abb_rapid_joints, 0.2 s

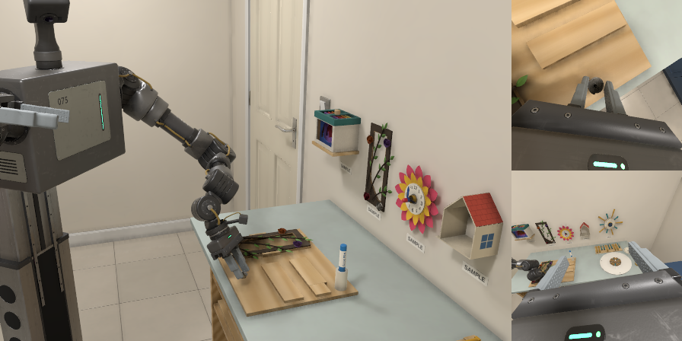R joints 0 74 61 136 -66 13 -76, 421 -404 605, 84 51 -19, 54 -83 15, 110. L joints 46 26 -75 102 -58 -66 -52, 521 129 52, 54 -4 -84, -8 -100 0, 29. Torso joints 867. Base. Camera 951 -979 770, -31 89 -33, 94 33 0
T_ROB_R: MoveAbsJ [0.5,74.4,61.1,135.5,-65.8,13.0,-75.9], vmax, fine, tool0;
T_ROB_R: g_MoveTo 110.0;
T_ROB_L: MoveAbsJ [45.7,26.3,-74.6,101.6,-58.0,-66.1,-52.0], vmax, fine, tool0;
T_ROB_L: g_MoveTo 29.2;
Set_torso [867.1];
Set_base [0.0,0.0,0.0];

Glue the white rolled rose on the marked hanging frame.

T_ROB_R: MoveAbsJ [0.5,74.5,61.1,135.7,-65.8,13.0,-75.7], vmax, fine, tool0;
T_ROB_L: MoveAbsJ [44.4,27.8,-69.4,106.8,-70.5,-67.3,-42.9], vmax, fine, tool0;
T_ROB_L: g_MoveTo 29.0;
